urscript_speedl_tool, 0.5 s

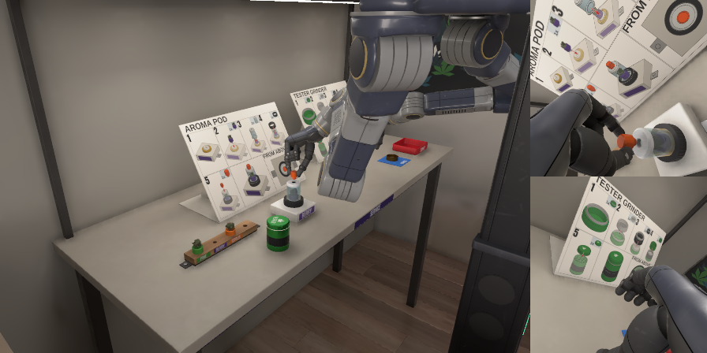R 370 398 1297, -10 93 36, -25 -38 89, 73, tips 15 3 124, 22 91 126, 4 91 125, -13 91 121, -28 93 108. L 82 417 1033, -22 91 -35, 85 0 -53, 5, tips 15 -33 124, 15 -62 125, 7 -45 63, -10 -43 56, -22 -41 51. Base. Camera 550, 0 39 92, 100 1 0

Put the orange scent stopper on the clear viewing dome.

speedl(in_tool([0.000, 0.000, 0.000, 0.00, 0.00, 0.00]), a=5) # right
rq_move(61) # right
set_thumb([0.000, 0.000, 0.000]) # right
set_index([0.000, 0.000, 0.000]) # right
set_middle([0.000, 0.000, 0.000]) # right
set_ring([0.000, 0.000, 0.000]) # right
set_little([0.000, 0.000, 0.000]) # right
speedl(in_tool([0.012, 0.002, 0.027, 0.00, 0.00, 0.00]), a=5) # left
rq_move(255) # left
set_thumb([0.000, 0.000, 0.000]) # left
set_index([0.000, 0.000, 0.000]) # left
set_middle([0.000, 0.000, 0.000]) # left
set_ring([0.000, 0.000, 0.000]) # left
set_little([0.000, 0.000, 0.000]) # left
set_base([0.000, 0.000, 0.000])
